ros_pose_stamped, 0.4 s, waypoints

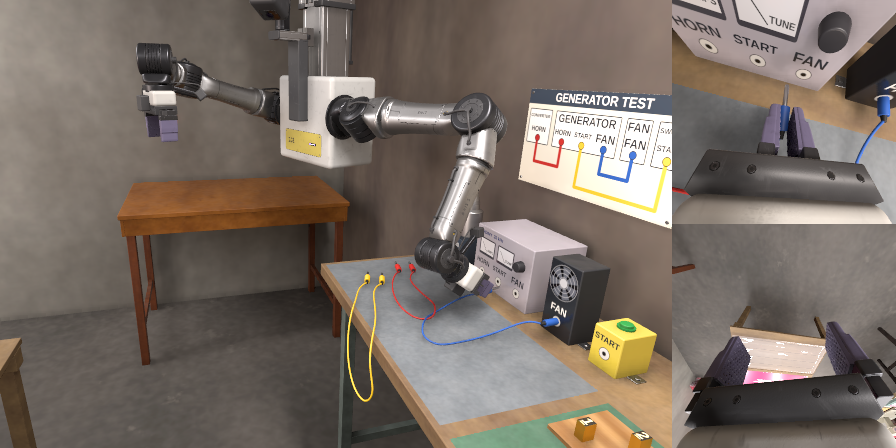R 564 94 379, 0 0 -100, 0 100 0, 94. L 37 692 58, -79 19 -58, 24 97 0, 13. Base. Camera 922 1263 527, -58 -75 -31, -79 61 2
right_pose: {position: {x: 0.5643, y: 0.0936, z: 0.3790}, orientation: {x: 0.000, y: -1.000, z: 0.000, w: 0.000}}
right_gripper: {position: 0.0940}
left_pose: {position: {x: 0.0366, y: 0.6925, z: 0.0577}, orientation: {x: -0.106, y: -0.882, z: -0.054, w: 0.457}}
left_gripper: {position: 0.0126}
base: {forward: 0.0000, left: 0.0000, turn_left: 0.000}

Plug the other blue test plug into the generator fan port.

right_pose: {position: {x: 0.5642, y: 0.0935, z: 0.3789}, orientation: {x: 0.000, y: -1.000, z: 0.000, w: 0.000}}
left_pose: {position: {x: 0.0249, y: 0.7110, z: 0.0500}, orientation: {x: -0.157, y: -0.873, z: -0.083, w: 0.455}}
left_gripper: {position: 0.0003}
